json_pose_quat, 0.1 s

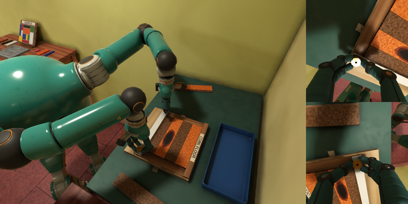R 359 281 39, -1 -2 -100, -90 -43 2, 15, tips 0 -17 145, 12 15 146, -12 14 146. L 236 473 40, -1 0 -100, 83 -56 0, 16, tips 0 17 146, 12 -16 146, -12 -16 146. Base. Camera 700 172 585, -66 34 -68, 49 87 -5
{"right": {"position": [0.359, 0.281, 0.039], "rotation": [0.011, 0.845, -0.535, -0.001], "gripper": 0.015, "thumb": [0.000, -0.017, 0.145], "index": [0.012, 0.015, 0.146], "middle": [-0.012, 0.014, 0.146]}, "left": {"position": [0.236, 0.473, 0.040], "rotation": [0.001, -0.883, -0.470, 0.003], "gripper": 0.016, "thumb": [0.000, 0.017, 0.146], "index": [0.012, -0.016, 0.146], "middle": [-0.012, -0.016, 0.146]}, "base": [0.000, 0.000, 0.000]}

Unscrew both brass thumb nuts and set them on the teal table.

{"right": {"position": [0.359, 0.281, 0.041], "rotation": [0.008, 0.949, -0.315, -0.002], "gripper": 0.000, "thumb": [0.000, -0.011, 0.143], "index": [0.012, 0.012, 0.146], "middle": [-0.012, 0.010, 0.145]}, "left": {"position": [0.236, 0.473, 0.041], "gripper": 0.000, "thumb": [0.000, 0.013, 0.145], "index": [0.012, -0.012, 0.145], "middle": [-0.012, -0.013, 0.145]}}
